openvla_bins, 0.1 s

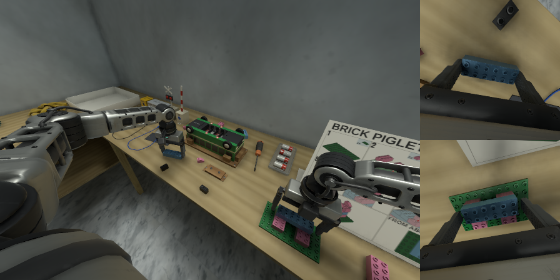R 252 228 414, 0 79 61, 83 34 -45, 110. L -176 60 669, 0 79 61, -96 -17 22, 95. Base. Head 28 38. Camera 479, 0 -79 -61

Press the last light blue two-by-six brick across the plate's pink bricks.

134 122 119 128 136 135 254 133 122 118 128 129 129 196 128 128 128 128 128
